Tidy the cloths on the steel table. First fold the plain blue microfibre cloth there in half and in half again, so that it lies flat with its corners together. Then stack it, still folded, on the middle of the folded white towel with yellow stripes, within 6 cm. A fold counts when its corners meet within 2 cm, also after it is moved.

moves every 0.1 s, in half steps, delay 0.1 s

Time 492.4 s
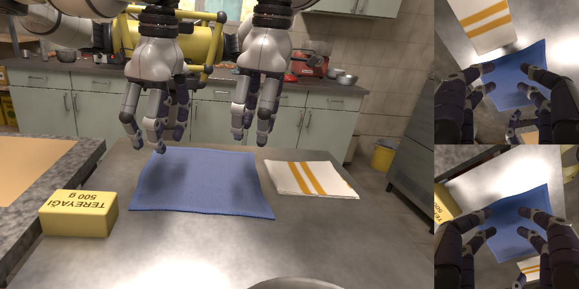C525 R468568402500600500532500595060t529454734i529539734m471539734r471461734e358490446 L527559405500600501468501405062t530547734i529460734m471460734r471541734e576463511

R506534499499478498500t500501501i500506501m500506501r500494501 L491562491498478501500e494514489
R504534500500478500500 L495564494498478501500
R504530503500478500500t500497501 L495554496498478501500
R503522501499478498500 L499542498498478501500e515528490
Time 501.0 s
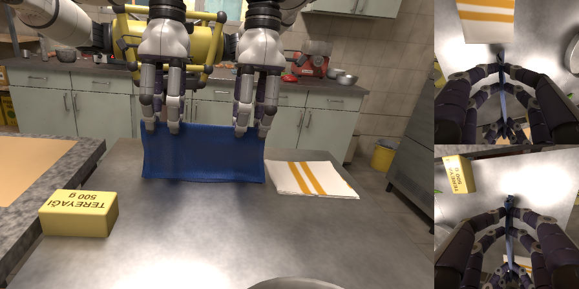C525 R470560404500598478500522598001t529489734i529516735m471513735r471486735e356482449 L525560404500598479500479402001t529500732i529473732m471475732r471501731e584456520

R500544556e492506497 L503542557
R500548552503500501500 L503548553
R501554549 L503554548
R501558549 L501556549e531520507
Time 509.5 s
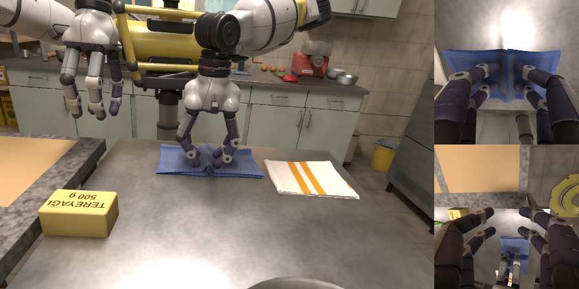C525 R422557419500598479500521598063t529456735i529544735m471544734r471456735e307484460 L499588420500600500400500495035t529532735i529471735m471470734r471532735e580482503

L512506501t500495500i500505500m500504500r500494499
L510506502t500495500i500504500m500504501r500494500
L510506502t500495500i500504500m500503501r500495500
Lt500495500i500504500m500504500r500495500
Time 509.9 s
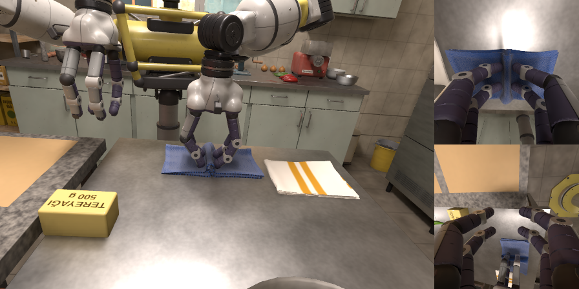C525 R422557419500598479500521598063t529456735i529544735m471544734r471456735e307484460 L501588421500600500400500495021t529525735i529479734m471477734r471524735e582482504

Lt500495500i500504500m500504500r500495500
Lt500495500i500504500m500504500r500495500
Lt500495500i500504500m500504500r500495500
Lt500495500i500504500m500504500r500495500
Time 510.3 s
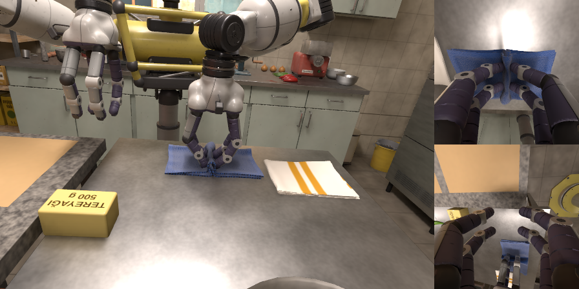C525 R423557419500598479500521598063t529456735i529544735m471544734r471456735e307484460 L501588421500600500400500495011t529519735i529482734m471481734r471519735e582482504

Lt500494500i500505500m500505500r500495500
Lt500499500i500506500m500505500r500494500
Lt500500499i500501499m500506499r500493499
L500504500t500491496i500511495m500511495r500489495
L500494500502500504500t500479491i500526487m500526487r500474487
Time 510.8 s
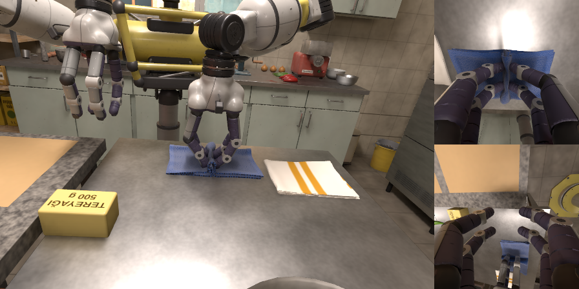C525 R423557419500598479500521598063t529456735i529544735m471544734r471456735e307484460 L501588421500600500400500495009t529518735i529484736m471483736r471517736e582482504

L500478500499500507500t500470486i500540479m500540478r500460478
L497456499498500510500t500469485i500543477m500542477r500458477
L491438500500498513500
L479430500500498513500e511482512
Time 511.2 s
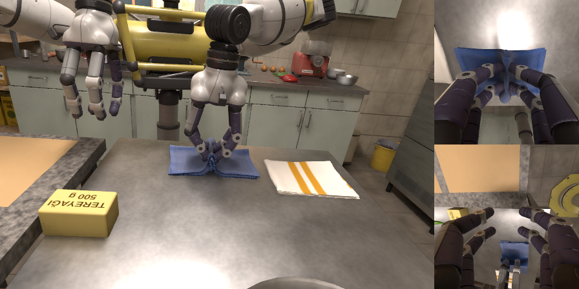C525 R423557419500598479500521598063t529456735i529544735m471544734r471456735e307484460 L501581421494600499400494495004t529514734i529485734m471484734r471514734e585481506

L470430498500500513500e500480509
L456430498500500513500e493482504
L454434499500500513500
L455438496499500512500
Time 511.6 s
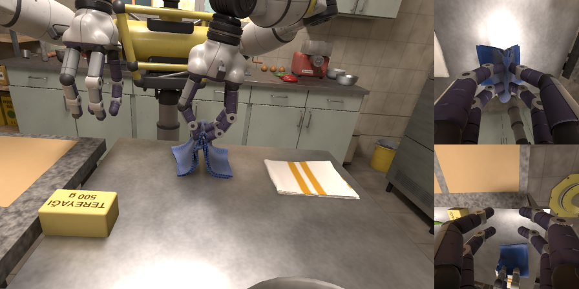C525 R422557419500598479500521598063t529456735i529544735m471544734r471456735e307483460 L494567420485599499401485494004t529514734i529485734m471485734r471514734e586477508

L458444497500500513500
L465456498499500512500
L475466500501500511500
L485482501
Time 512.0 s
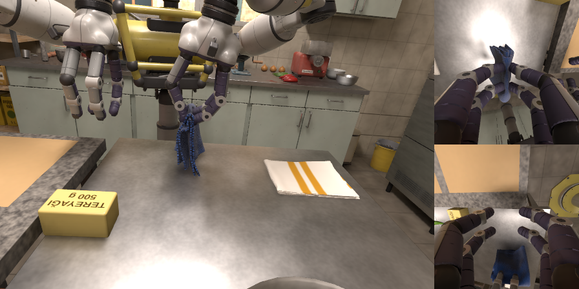C525 R423557419500598479500521598063t529456735i529544735m471544734r471456735e307483460 L484554420476597498403476494004t529514735i529485734m471485734r471514734e584475508

hold
hold
hold
hold
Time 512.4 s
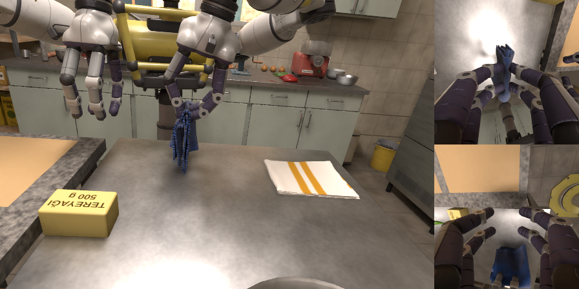C525 R423557419500598479500521598063t529456735i529544735m471544734r471456735e307483460 L483553420475597499403475494004t529515735i529485734m471485734r471514734e584475508

L518504500
L537512501
L554520503e542508519
L563528503e547514520
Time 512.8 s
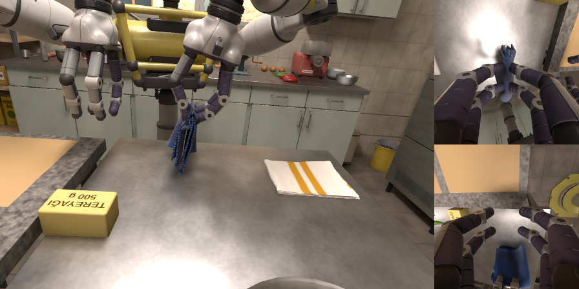C525 R422557419500598479500521598063t529456735i529544735m471544734r471456735e307483460 L488554420475597499403475495004t529515735i529485734m471485734r471515734e587476509

L564534502e547518520
L560540502
L555544501
L556550502
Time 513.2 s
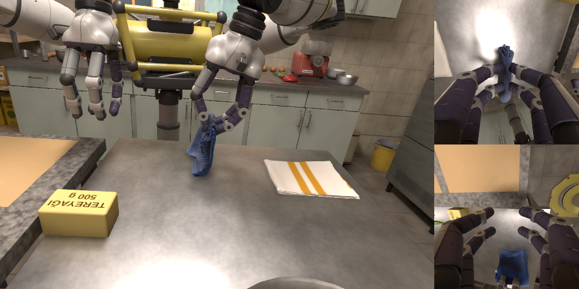C525 R422558419500598479500521598063t529456735i529544735m471544734r471456735e307484460 L502562421474597498404474494004t529515735i529485734m471485734r471515734e597480513

L554556503
L553554502
L551550503
L554548503e534522518
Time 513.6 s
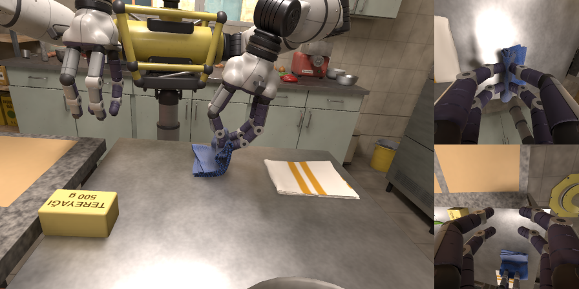C525 R423557419500598479500521598063t529456735i529544735m471544734r471456735e307484460 L513574421474597499404474494004t529515735i529485734m471485734r471515734e605487516

L551540503e530514518
L546532501
L535524502
L526518502
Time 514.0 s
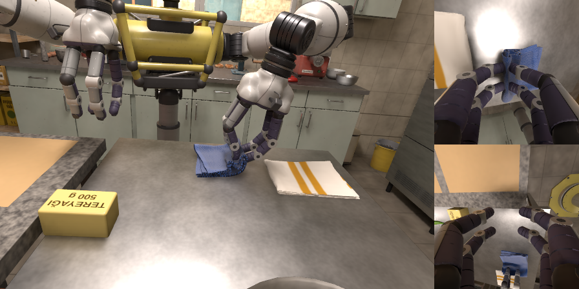C525 R423557419500598479500521598063t529456735i529544735m471544734r471456735e307483460 L524583422474597499404474494004t529515735i529485734m471485734r471514734e612491520

L513508500
hold
hold
L500500500
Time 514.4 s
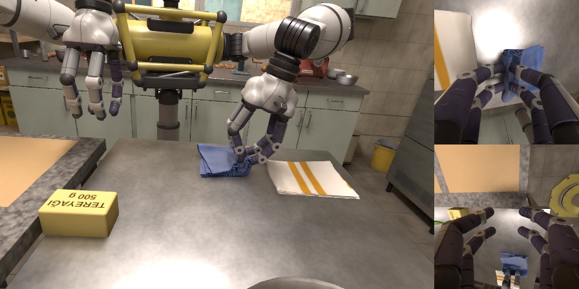C525 R423557419500598479500521598063t529456735i529544735m471544734r471456735e307483460 L526584422474597499404474494004t529515735i529485734m471485734r471514734e614493521

R503500501
R518502500502500499500
R538504500504500500500
R557506501504498500500
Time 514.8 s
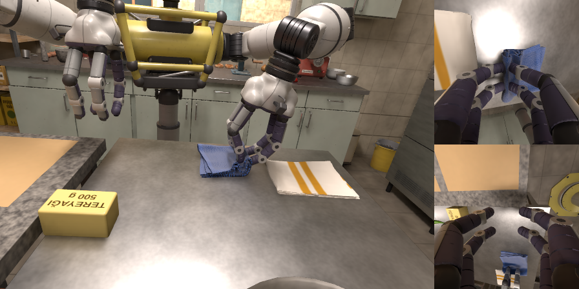C525 R425558419501598480500520598063t529456735i529544735m471544734r471456735e308483459 L526584422475597499403475494004t529515735i529485734m471485734r471514734e613493521

R573508502506498499500
R583508504505498497500e576494476
R591510502505498497500e578496477 L500500500498498501500
R594512502505498497500e581500478
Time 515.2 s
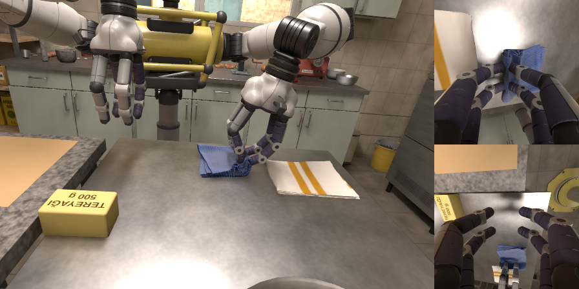C525 R442560420501599485499515599063t529456735i529544735m471544734r471456735e323483454 L526584422475597499403475494004t529515735i529485734m471485734r471514734e613493521

R592514503505498497500
R591516502504496495500
R591518502504496495500
R591522502504498495500
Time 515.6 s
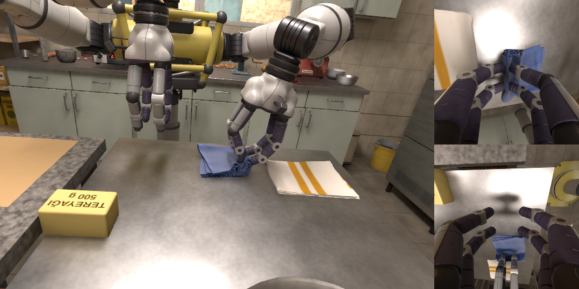C525 R462563421502600491497509600063t529456735i529544735m471544734r471456735e342484449 L527584422475597498404474494004t529515735i529485734m471485734r471514734e614493521

R590526503503498496500
R585530503503498496500
R582536502503498496500
R574544499503498494500
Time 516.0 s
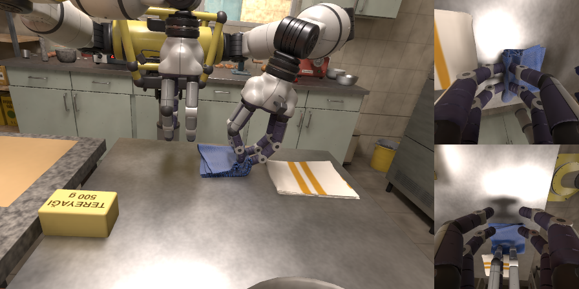C525 R481569422502600496496504600063t529456735i529544735m471544734r471456735e361488447 L527584422474597498404474494004t529515735i529485734m471485734r471514734e614493521

R561552500503498494500
R538550498502498495500
R521546500503500496500
R512540498e503516496
